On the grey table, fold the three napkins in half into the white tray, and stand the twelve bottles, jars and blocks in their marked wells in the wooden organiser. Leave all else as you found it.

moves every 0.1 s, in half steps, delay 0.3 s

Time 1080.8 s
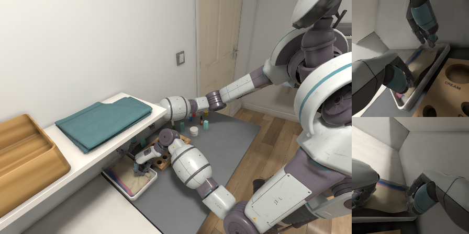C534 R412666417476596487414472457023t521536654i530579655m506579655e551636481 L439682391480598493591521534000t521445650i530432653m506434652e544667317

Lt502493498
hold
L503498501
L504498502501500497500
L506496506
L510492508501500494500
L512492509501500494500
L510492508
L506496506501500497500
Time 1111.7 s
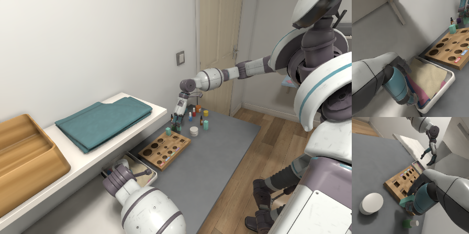C534 R487665467480598506452495412019t521538653i530576654m506578654e610610535 L425668370490598518550520416074t521490653i530395655m505395654e525633263

R483514466500516500500
R490510480501510502500
hold
hold
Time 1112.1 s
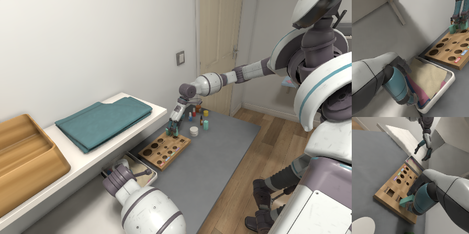C534 R483667457482598509438496422019t521538653i530576654m506578654e604616530 L425668371490598518550520416074t521490653i530395655m505395654e525633263

hold
R500502500499502503500
R499506498502504503500
R501508497502504503500
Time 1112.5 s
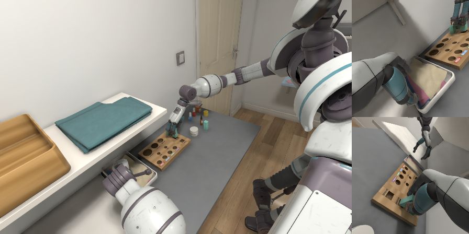C534 R482668457481598510437495423019t521538653i530576654m506578654e604617530 L426668371490598518550520416074t521490653i530395655m505395654e525633263

R501506497
R500506500500502500500
R500506500
R500508500
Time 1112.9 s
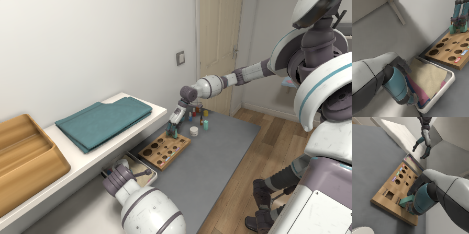C534 R482669456479597511435495424019t521538653i530576654m506578654e605618530 L426668371490598518550520416074t521490653i530395655m505395654e525633263

R500510500
R500498500
hold
hold
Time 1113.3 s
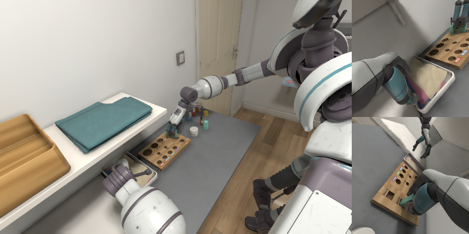C534 R482671456480597511435495425019t521538653i530576654m506578654e605619529 L426668371490598518550520416074t521490653i530395655m505395654e525633263

hold
hold
hold
R498500501497500495500
R497498502492502491500
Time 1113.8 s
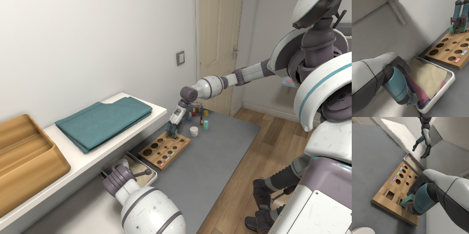C534 R482670456480597511435495425019t521538653i530576654m506578654e605619529 L425668371490598518550520416074t521490653i530395655m505395654e525633263

R495498503490502487500
R495498503490502487500
R495496503490502487500
R495496503491502489500
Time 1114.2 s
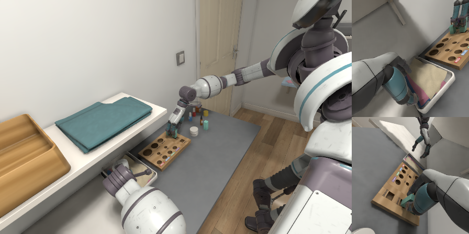C534 R482670456485599507434495425019t521538653i530576654m506578654e603618529 L425668371490598518550520416074t521490653i530395655m505395654e525633263

hold
R501502502498500497500
hold
R500500500
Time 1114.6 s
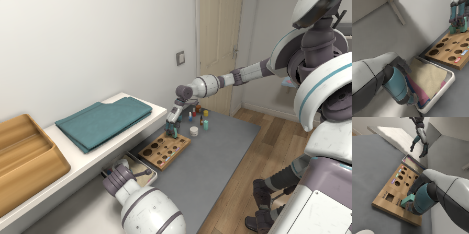C534 R481669457492600501433496426019t521538653i530576654m506578654e601618529 L425668371490598518550520416074t521490653i530395655m505395654e525633263

hold
R499500498500504500500
R501502497m500498499
R501502497501504502500
hold
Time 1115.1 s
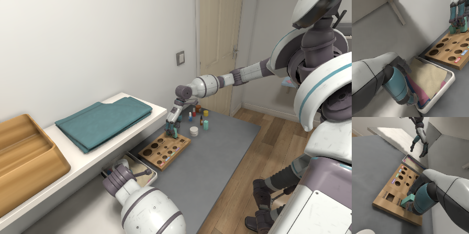C534 R481669457493600501432496427019t521538653i530576654m506578654e601618529 L425668371490598518550520416074t521490653i530395655m505395654e525633263

R500500500500500500500
hold
hold
R501502502
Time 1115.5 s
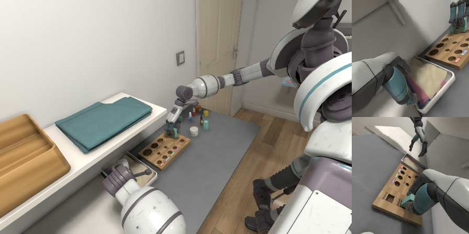C534 R481669456492600501431496428019t521538653i530576654m506577654e601619528 L426668371490598518550520416074t521490653i530395655m505395654e525633263

R501504502
hold
hold
hold
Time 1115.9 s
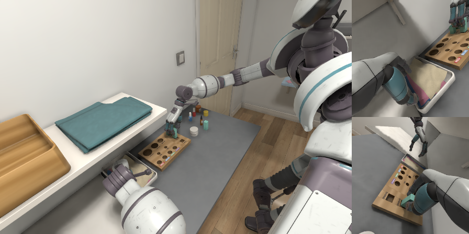C534 R481670457493600501431496428018t521538653i530576654m506577654e601619528 L425668371490598518550520416074t521490653i530395655m505395654e525633263

R502500499
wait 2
R500502500
hold
R500502500
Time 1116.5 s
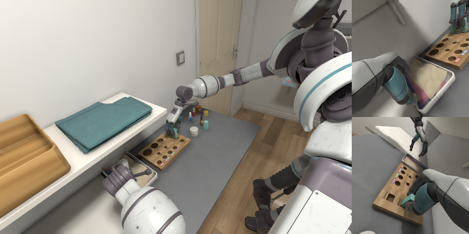C534 R482670456493600501431496428018t521538653i530576654m506577654e602619528 L426668371490598518550520416074t521490653i530395655m505395654e525633263

R500502500
R500504500
R500506500
R500508500
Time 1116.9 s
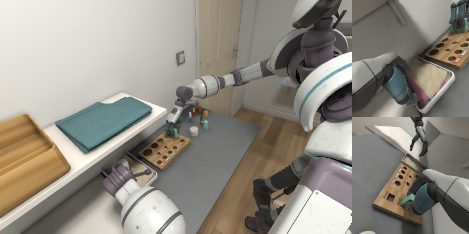C534 R481670457493600501431496428018t521538653i530576654m506577654e602619528 L425668371490598518550520416074t521490653i530395655m505395654e525633263

R500510500
R500510500
R500510500
R500510500
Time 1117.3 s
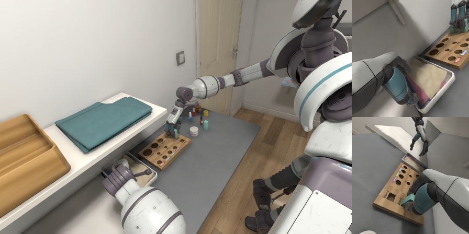C534 R482672457493600501431496428018t521538653i530576654m506577654e602620528 L425668371490598518550520416074t521490653i530395655m505395654e525633263

R500510500
R500510500
hold
R500504500
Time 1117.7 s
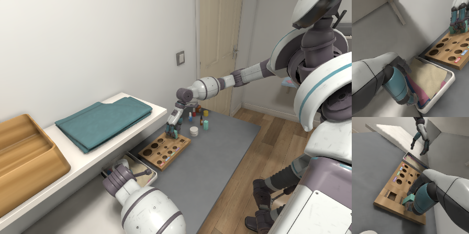C534 R482674457493600501431496428018t521538653i530576654m506577654e602620528 L425668371490598518550520416074t521490653i530395655m505395654e525633263

hold
hold
R500500500
hold
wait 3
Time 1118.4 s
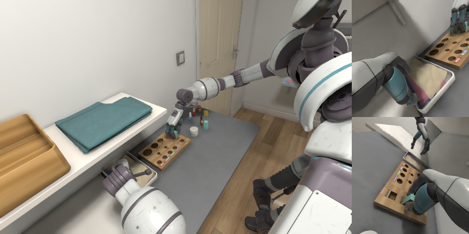C534 R482675457493600501431496428019t521538653i530576655m506577654e602621528 L426668371490598518550520416074t521490653i530395655m505395654e525633263

hold
Rt501503500i500498500
Rt500501500i500499500m500499500
Rt500499500i500501500m500501500
hold
Rt500499500i500501500m500501500
Rt500499500i500501500m500501500
Rt500497500i500503500m500503500
Rt500493500i500508500m500507500
hold
Rt501497500i500505500
hold
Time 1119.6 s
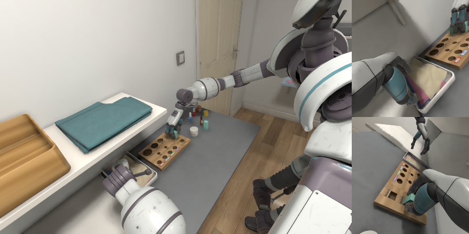C534 R482675457493600501431496428025t521534653i530579655m505581654e602621528 L425668371490598518550520416074t521490653i530395655m505395654e525633263

hold
Ri500501500m500501500
R500492500
R500482500t500499500i500501500
R500472500
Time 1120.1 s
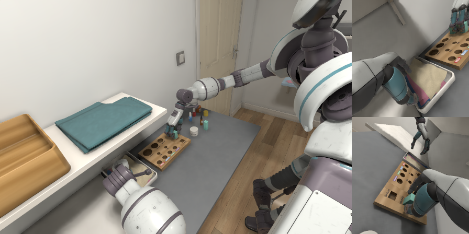C534 R482675457493600501431496428036t521530653i530586655m505586654e602621528 L425668371490598518550520416074t521490653i530395655m505395654e525633263

R500466500t500498500i500501500m500501500
R500460500t500499500i500501500
R500462500t500499500i500501500m500501500
R500472500
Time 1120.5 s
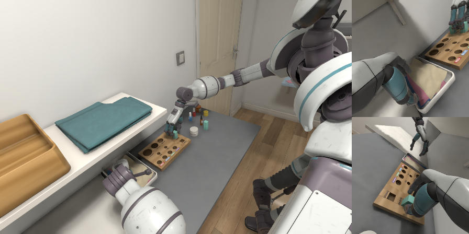C534 R482670456492600501431496428038t521529653i530587655m505587654e602619528 L425668371490598518550520416074t521490653i530395655m505395654e525633263

R500480500
hold
hold
hold
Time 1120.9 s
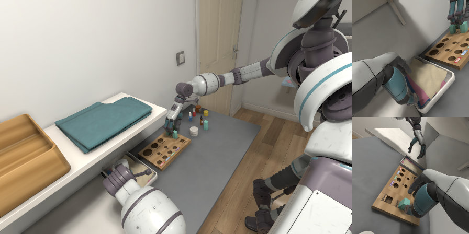C534 R482663456493600501431496428039t521528653i530588655m505588654e601617529 L426668371490598518550520416074t521490653i530395655m505395654e525633263

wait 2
L499500498
L496500498 B499499500
L493500497 B498497500
L492500495 B497496500
L491498494 B496495500
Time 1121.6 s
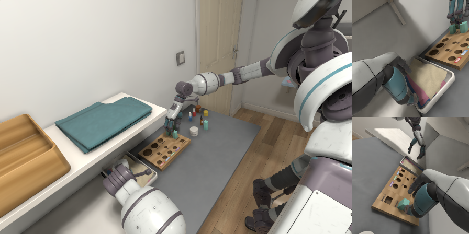C534 R482663456493600501431496428039t521528653i530588655m505588654e601617530 L425668370490598518550520416074t521490653i530395655m505395654e525633263

L489498493 B495494500
L486500490 B495494500
L484500489 B494493500
L483500487 B494492500
